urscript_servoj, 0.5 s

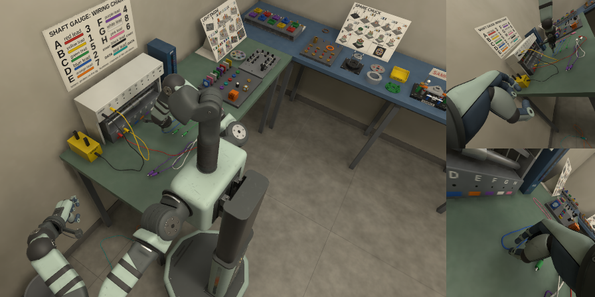R joints 118 1 5 103 37 6 74, 516 -307 913, 16 6 -98, 30 -95 -1, 5, tips 13 27 104, 13 52 106, 5 37 62, -8 34 55. L joints 148 101 49 117 59 -32 -98, 392 302 1100, 4 -41 -91, -67 67 -33, 14, tips 14 -21 90, 14 -58 92, 5 -37 62, -8 -34 56. Torso joints 807. Base. Camera -226 475 2106, 27 -56 -79, -85 -53 8
servoj([2.0572, 0.0092, 0.0931, 1.8062, 0.6521, 0.1012, 1.2943]) # right
rq_move(239) # right
set_thumb([0.013, 0.027, 0.104]) # right
set_index([0.013, 0.052, 0.106]) # right
set_middle([0.005, 0.037, 0.062]) # right
set_ring([-0.008, 0.034, 0.055]) # right
servoj([2.5880, 1.7684, 0.8625, 2.0408, 1.0270, -0.5586, -1.7092]) # left
rq_move(212) # left
set_thumb([0.014, -0.021, 0.090]) # left
set_index([0.014, -0.058, 0.092]) # left
set_middle([0.005, -0.037, 0.062]) # left
set_ring([-0.008, -0.034, 0.056]) # left
set_torso([0.807])
set_base([0.000, 0.000, 0.0000])

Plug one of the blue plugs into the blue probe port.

servoj([1.9825, 0.0106, 0.0854, 1.7247, 0.6525, 0.0894, 1.2993]) # right
rq_move(238) # right
set_thumb([0.013, 0.026, 0.105]) # right
servoj([2.5880, 1.7677, 0.8617, 2.0403, 1.0260, -0.5588, -1.7088]) # left
rq_move(213) # left
set_index([0.014, -0.058, 0.091]) # left
set_middle([0.005, -0.037, 0.063]) # left
set_ring([-0.008, -0.033, 0.056]) # left
set_base([0.000, 0.000, -0.0003])
